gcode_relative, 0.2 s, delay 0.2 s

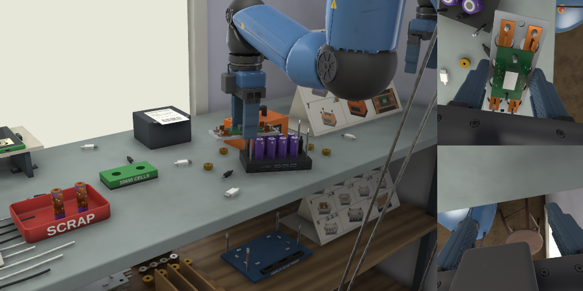R 351 -443 189, 0 0 -100, 0 -100 0, 94. L 388 141 123, -1 1 -100, -95 33 1, 53. Base. Camera -272 706 417, 75 -56 -36, -60 -80 0

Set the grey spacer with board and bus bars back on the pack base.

T2 G91 G1 X-5.5 Y-16.0 Z-3.3 A0.1 B0.2 C-2.3 S45.6
